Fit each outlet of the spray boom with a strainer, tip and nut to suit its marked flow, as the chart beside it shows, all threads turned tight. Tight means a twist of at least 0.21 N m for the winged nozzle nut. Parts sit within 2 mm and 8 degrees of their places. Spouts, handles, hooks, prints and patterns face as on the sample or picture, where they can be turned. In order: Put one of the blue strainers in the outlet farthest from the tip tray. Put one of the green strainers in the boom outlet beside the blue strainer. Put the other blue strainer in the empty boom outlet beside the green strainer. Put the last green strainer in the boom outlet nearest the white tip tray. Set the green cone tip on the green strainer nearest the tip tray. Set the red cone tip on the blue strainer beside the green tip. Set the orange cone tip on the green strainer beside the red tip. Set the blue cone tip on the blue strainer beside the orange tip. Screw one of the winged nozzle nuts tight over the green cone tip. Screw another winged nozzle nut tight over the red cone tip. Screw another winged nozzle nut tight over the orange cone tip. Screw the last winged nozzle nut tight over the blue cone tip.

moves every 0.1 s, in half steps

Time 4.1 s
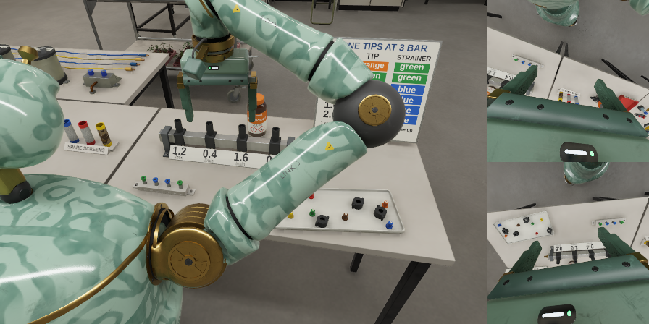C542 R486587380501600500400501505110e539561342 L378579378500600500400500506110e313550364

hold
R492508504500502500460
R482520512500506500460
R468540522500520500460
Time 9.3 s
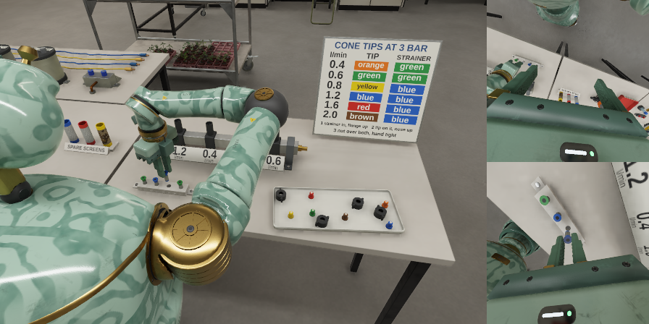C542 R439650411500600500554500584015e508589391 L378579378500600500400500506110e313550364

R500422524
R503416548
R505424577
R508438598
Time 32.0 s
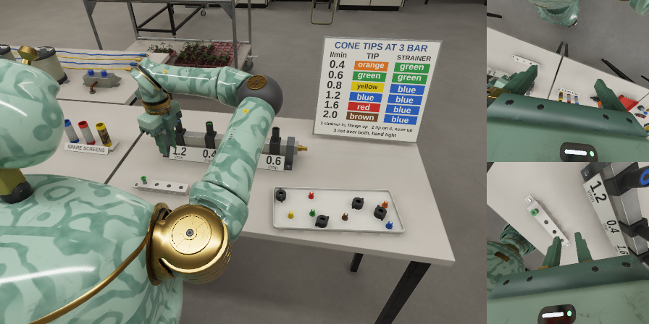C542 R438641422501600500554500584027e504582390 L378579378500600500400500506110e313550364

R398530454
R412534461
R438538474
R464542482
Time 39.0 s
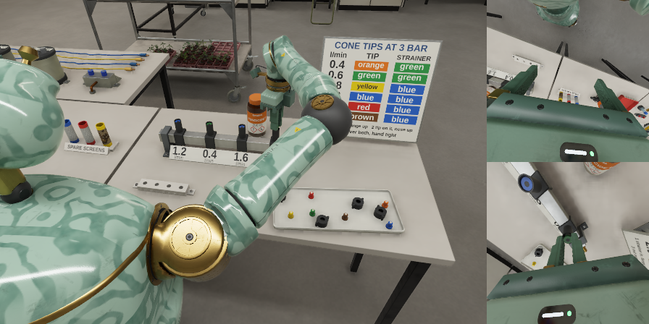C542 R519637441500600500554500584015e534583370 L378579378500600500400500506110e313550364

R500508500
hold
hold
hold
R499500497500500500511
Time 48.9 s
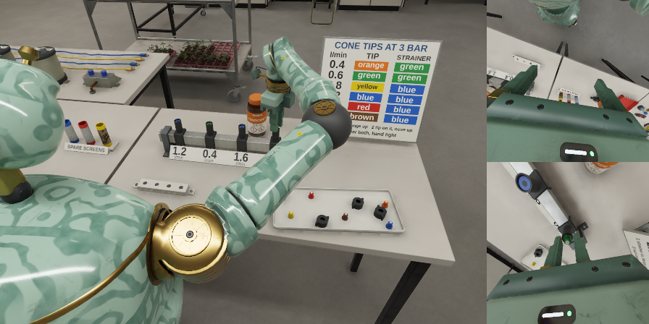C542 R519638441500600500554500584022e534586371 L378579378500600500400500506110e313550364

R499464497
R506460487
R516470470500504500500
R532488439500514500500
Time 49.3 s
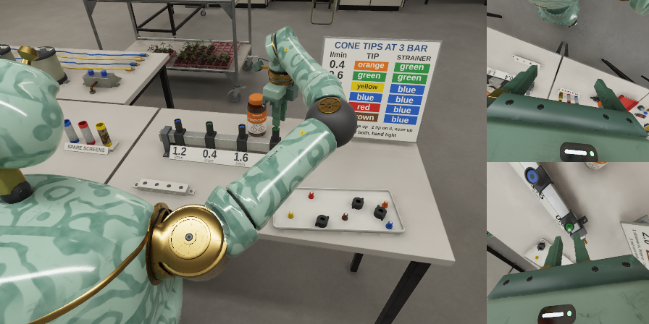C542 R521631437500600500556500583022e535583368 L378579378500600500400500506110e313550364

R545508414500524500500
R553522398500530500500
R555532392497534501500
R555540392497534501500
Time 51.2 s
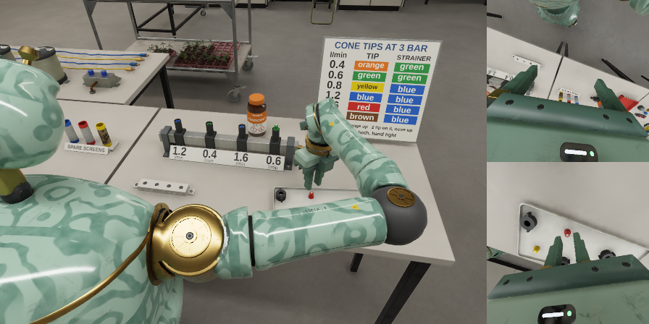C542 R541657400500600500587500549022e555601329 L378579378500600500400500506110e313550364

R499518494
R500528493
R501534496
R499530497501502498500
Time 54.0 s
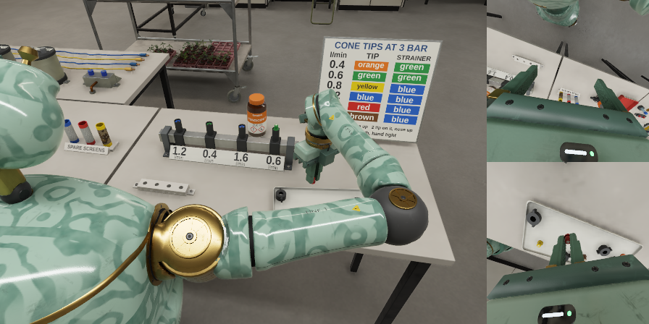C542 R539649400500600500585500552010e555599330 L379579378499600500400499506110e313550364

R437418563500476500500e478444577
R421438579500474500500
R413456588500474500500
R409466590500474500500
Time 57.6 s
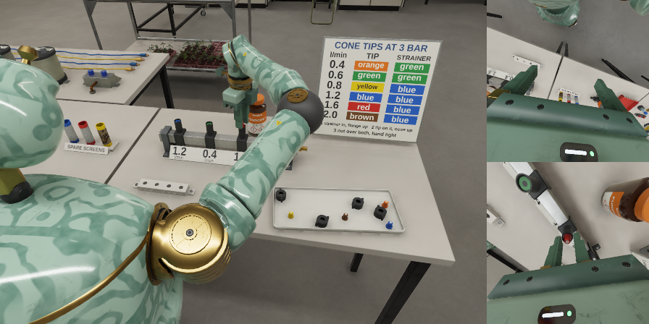C542 R494638446500600500554500584022e523585380 L378579378500600500400500506110e313550364

hold
R498482499
R502464497
R514458490
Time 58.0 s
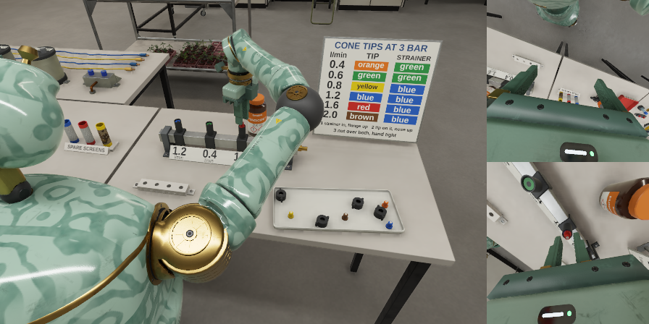C542 R494633446500600500554500584022e523583380 L378579378500600500400500506110e313550364

R531466480500504500500
R562480463500520500500
R591496446499536502500
R608506436499552502500
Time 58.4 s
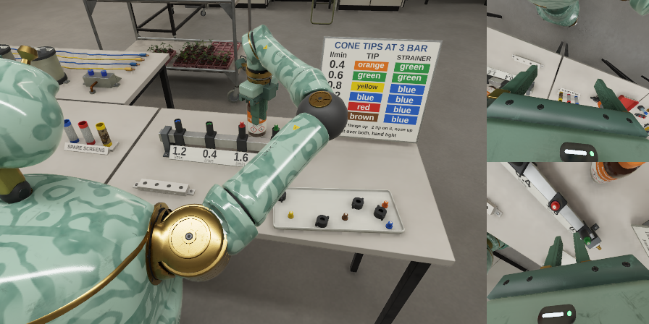C542 R509630437500600500569500572022e532582372 L378579378500600500400500506110e313550364

R613510432498564499500
R613512432498572499500
R613514432498574499500
R613514432498572499500
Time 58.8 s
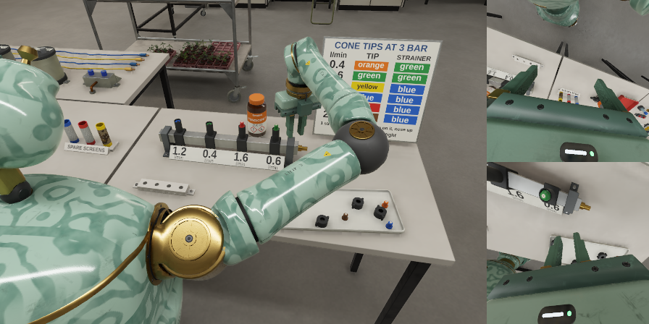C542 R533633423500600500596500528022e545586355 L378579378500600500400500506110e313550364

R613514432498572499500
R614514433498572499500
R615514431498574499500
R615516431500572500500
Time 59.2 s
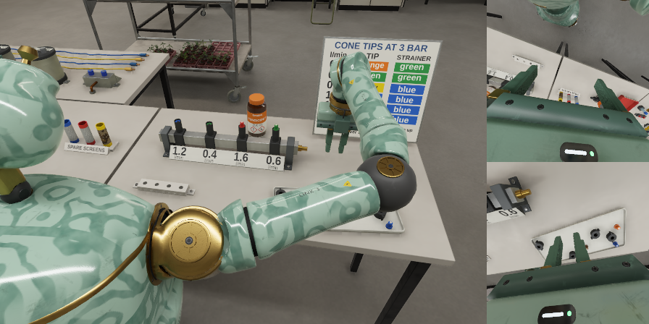C542 R557636409500600500597500476022e552593339 L378579378500600500400500506110e313550364

R614518433500572500500
R614524433498574499500
R609530437498570499500
R594544445498560499500
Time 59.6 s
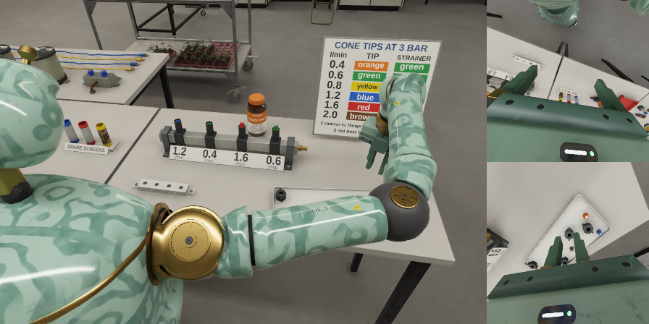C542 R581642395499600500572501431022e555598329 L378579378500600500400500506110e313550364

R574556456499546497500
R544562475499528497500
R517560490498514499500
R504544498
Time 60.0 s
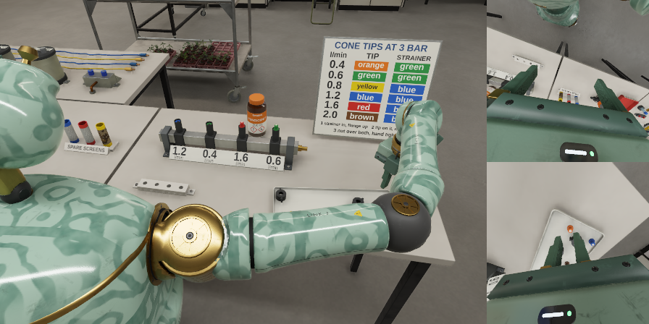C542 R588655390500600499558499419022e555601327 L379579378500600500400500506110e313550364

R500526500501502498500
R500512500
hold
hold
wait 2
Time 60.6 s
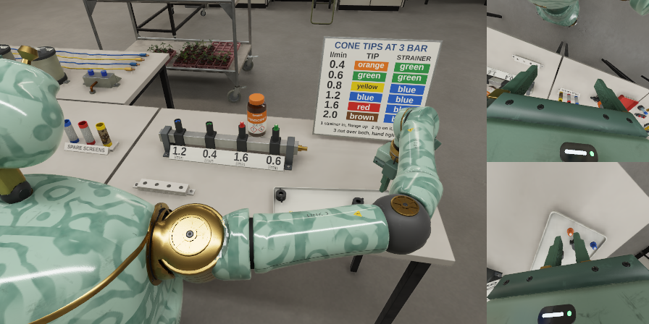C542 R589657390500600500558500418022e555602326 L378579378500600500400500506110e313550364

hold
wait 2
R501508496500508500500
R500518493500516500500
R501530491500520500500
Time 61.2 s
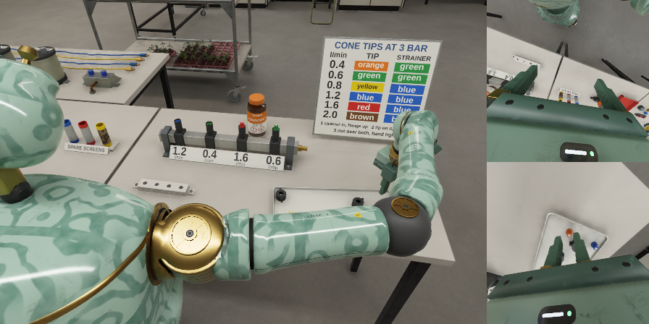C542 R589660389500600500551500414022e555602325 L378579378500600500400500506110e313550364

R502536494500516500500
R501530496500510500500
R498518499500504500497
R498508499
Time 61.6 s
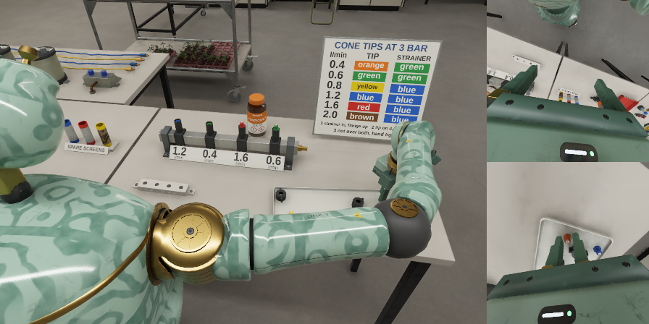C542 R589665389500600500546499411019e555603325 L379579378500600500400500506110e313550364

R500502500500500500497
R500500500
R500500500502498501497
hold
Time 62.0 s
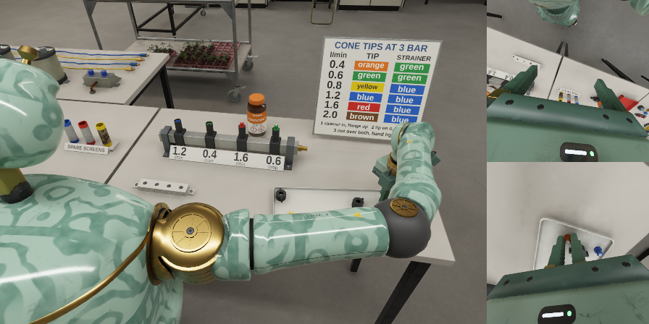C542 R589666389500600500546500411013e555603325 L378579378500600500400500506110e313550364

R501498498500500500497
hold
R500498500500500500497
hold
hold
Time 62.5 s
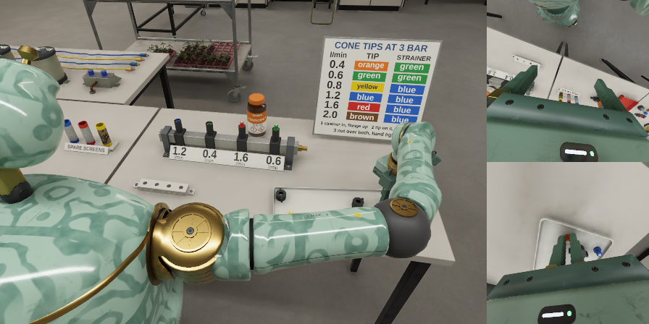C542 R589666389500600500546500411010e555603325 L378579378500600500400500506110e313550364

R498476499
R498452499
R498436499
R494428501500496500500
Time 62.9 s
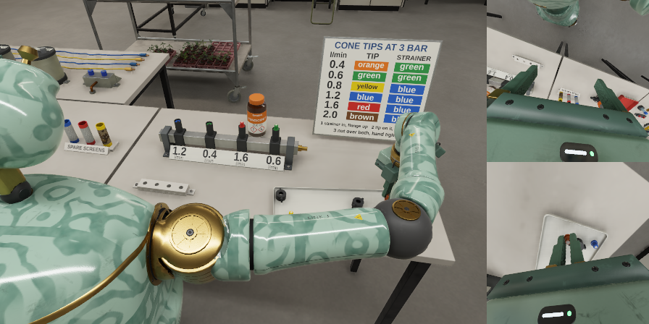C542 R589657389500600500546500411010e555603325 L378579378500600500400500506110e313550364

R475416512500484500500
R449410525498470499500
R417424542498454499500
R398446553500444500500e496474531 Le502500501
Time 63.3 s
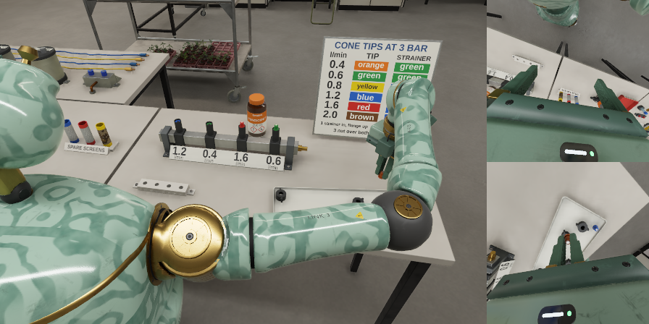C542 R579640394501600500563500422010e555600327 L378579378500600500400499506110e313550364

R387464558499438502500
R384474559499438502500
R381482559499438502500
R380484561500436500500
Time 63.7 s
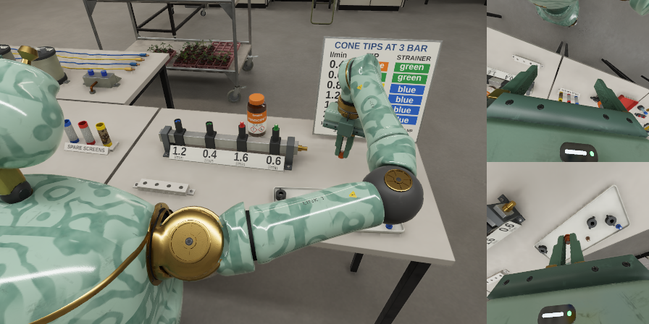C542 R558634405500600500588499453010e553594336 L379579378499600500400499506110e313550364

R380486561500436500500
R380486561501438503500
R380486561501438503500
R379484562502436501500
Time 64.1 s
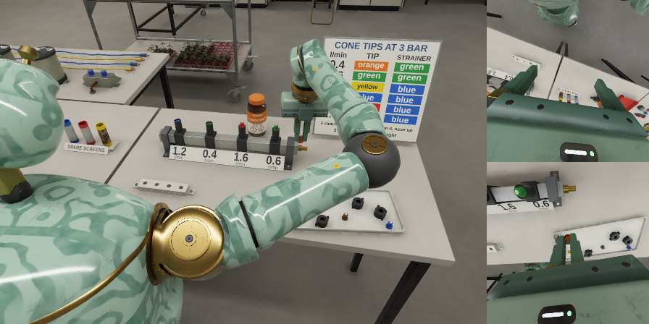C542 R530631419501600500600499502010e547588351 L379579378499600500400499506110e313550364

R378484561502436501500e449468581
R379484562501436503500e441468578
R380486561501438503500
R380488561502438501500
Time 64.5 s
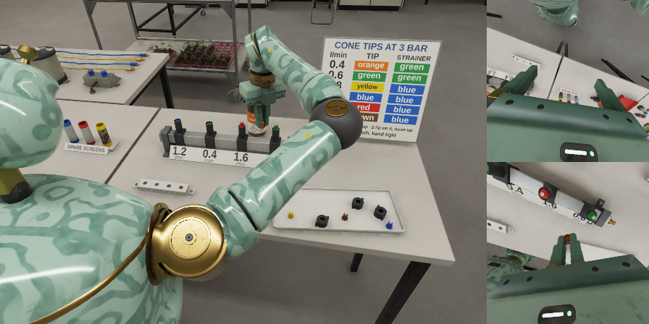C542 R505627433500600499588500547010e535582368 L378579378499600500400499506110e313550364

R380486561502438501500
R381488559502440501500
R388492556502452501500
R400498550502466501500
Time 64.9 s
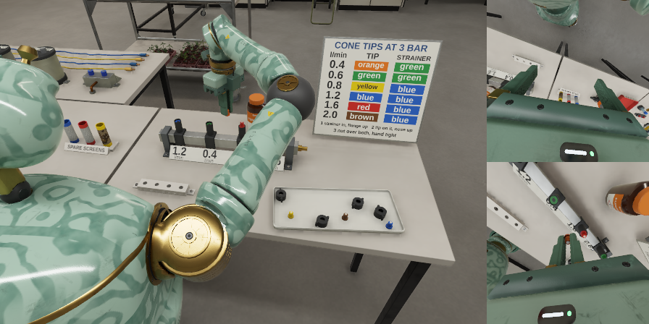C542 R481624445501600500562500578010e516578383 L378579378500600500400499506110e313550364

R422508539502480501500
R443518529502490501500
R470522516
R489520505
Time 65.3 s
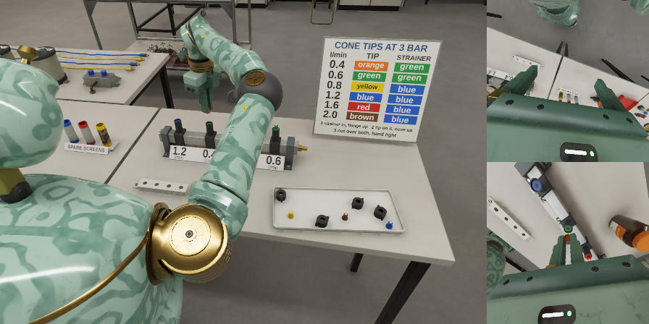C542 R468627451500600500554500584010e504579389 L378579378500600500400500506110e313550364

R500512500
hold
hold
hold
hold
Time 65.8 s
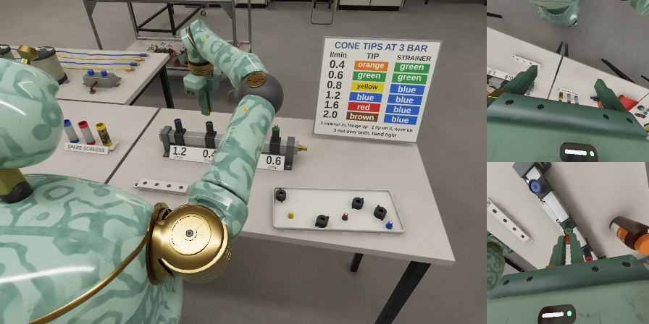C542 R468629452500600500554500584010e505580389 L378579378500600500400500506110e313550364

hold
hold
R501512498
R503524499
R503532499
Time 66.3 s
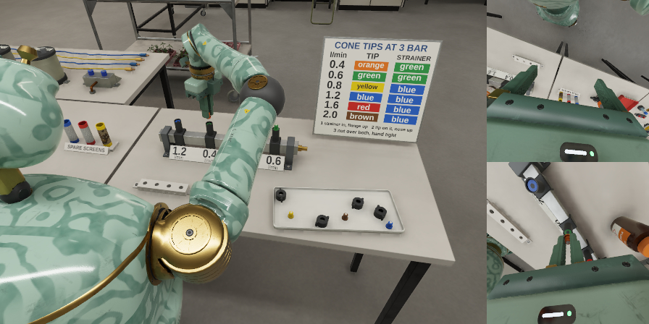C542 R469632452500600500554500584010e505582390 L378579378500600500400500506110e313550364

R500532500
R498528499
R500518500
R501508498
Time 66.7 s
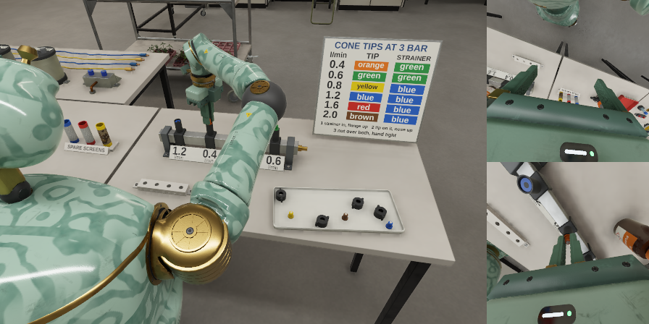C542 R468638452500600500554500584010e506585390 L378579378500600500400500506110e313550364

hold
hold
hold
R500500500500498500512
hold
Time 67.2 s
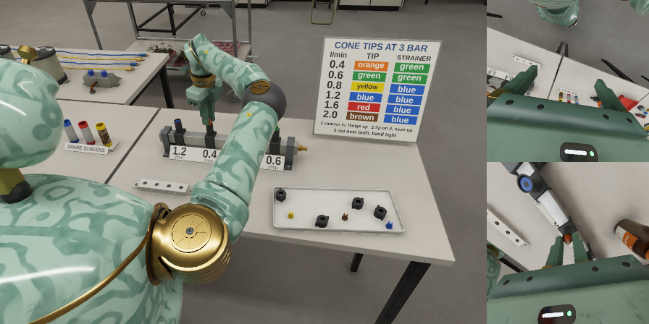C542 R469638452500600500553500585022e506585390 L378579378500600500400500506110e313550364

R500500500500500500500
hold
hold
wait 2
R501482498
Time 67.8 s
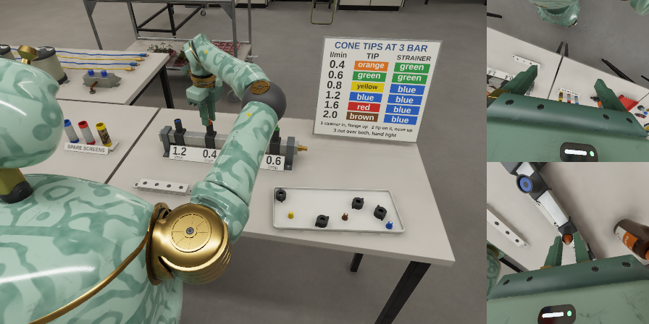C542 R469638452500600500554500584022e506585390 L378579378500600500400500506110e313550364

R502464497
R511458491
R525464481
R554478464498504499500
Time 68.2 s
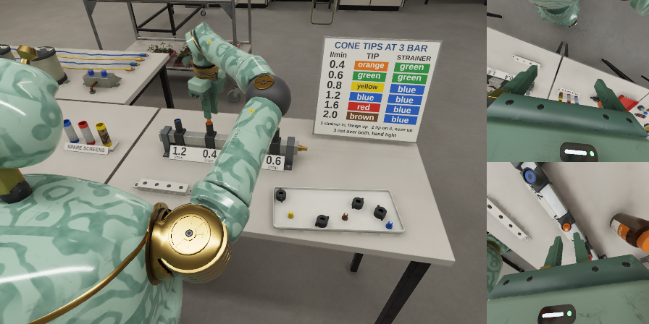C542 R472630449500600500554500584022e508581388 L378579378500600500400500506110e313550364

R579492445498510499500
R596502435500516500500
R604506431499520502500
R605508429497524501500
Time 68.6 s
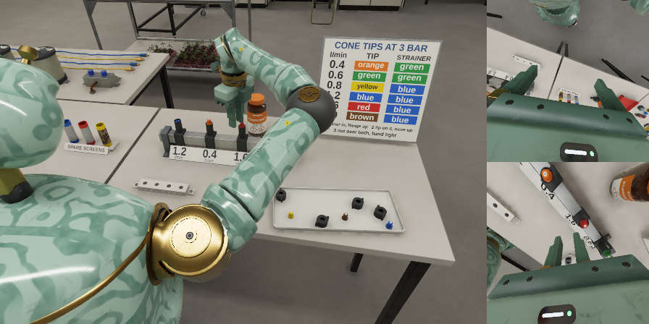C542 R493630436500600500564500577022e527581376 L378579378500600500400500506110e313550364

R605510429498526499500
R604510431498526499500
R605510429498526499500
R605510429498526499500
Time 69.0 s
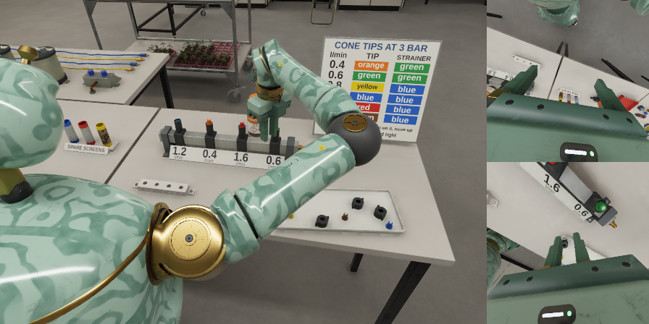C542 R515632421500600500577500563022e543585358 L378579378500600500400500506110e313550364

R605510429500526500500
R604510431500526500500
R605512429498526499500
R605512429498524499500
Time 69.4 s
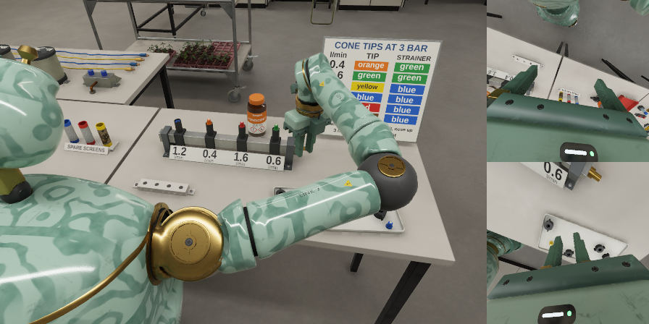C542 R537635406500600501588500548022e552592339 L378579378500600500400500506110e313550364

R607510430498524499500
R607510430498526499500
R605510429498526499500
R605512429498526499500
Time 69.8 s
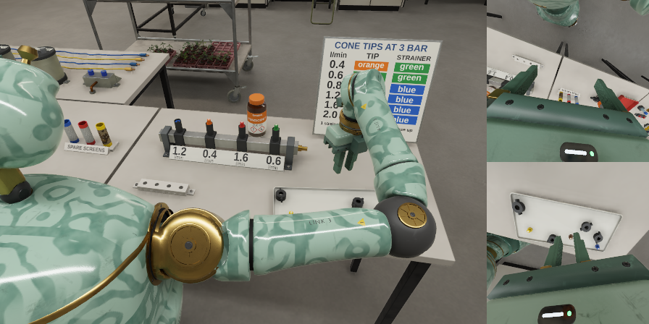C542 R559637391499600500595501531022e555600324 L378579378500600500400500506110e313550364

R605516429498526499500
R603524432498524499500
R599532434499524497500
R584546446499518497500
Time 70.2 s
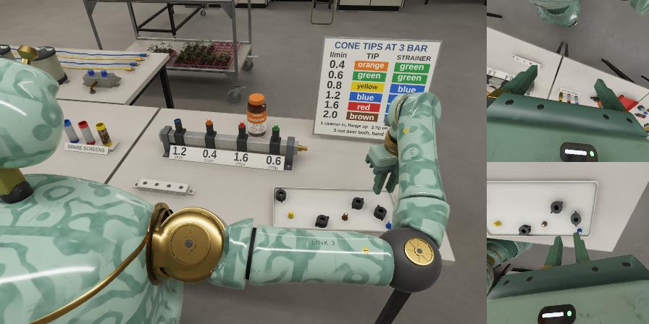C542 R579643378499600500599501514022e555607314 L379579378500600500400500506110e313550364

R562556460498512499500
R536558476498508499500
R514554490
R502540497
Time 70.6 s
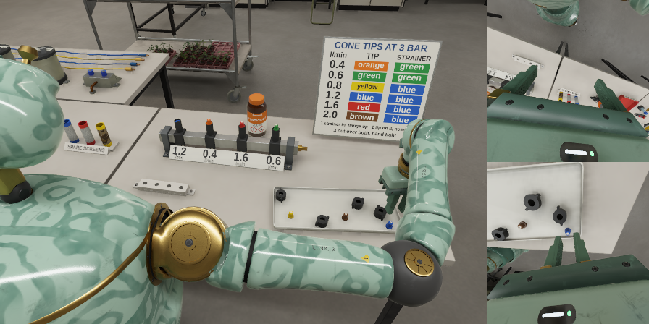C542 R586655373499600499600501510022e555610310 L379579378500600500400500506110e313550364

R500522500e496516495
R500510500e498512499
Re500502500
hold
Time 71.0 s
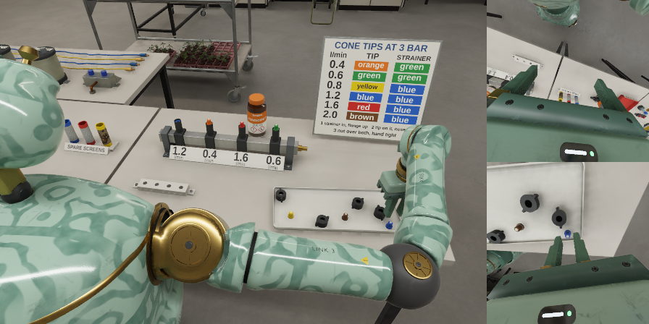C542 R586657374500600500600500510022e554611310 L379579378500600500400500506110e313550364

hold
hold
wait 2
R498506496
R497516493
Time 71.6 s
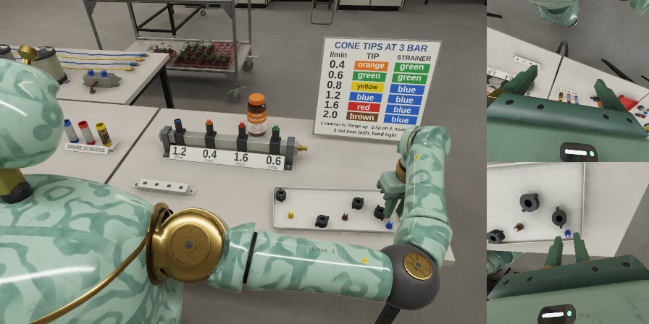C542 R586658373500600500600500510022e554612309 L378579378500600500400500506110e313550364

R498526492
R500530493
R499524497
R498514499501500498497
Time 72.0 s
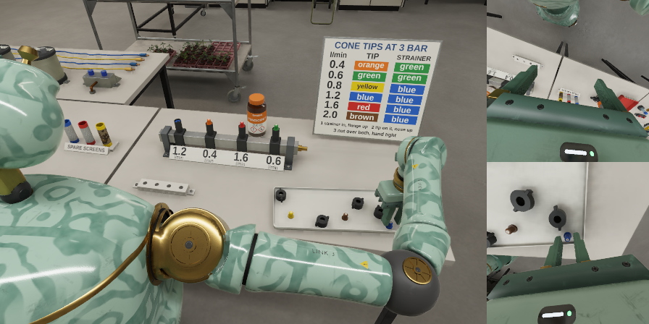C542 R586663372500600500600500510022e554613308 L379579378500600500400500506110e313550364

R500506500
R499504497500500500497
hold
R500500500500500500497
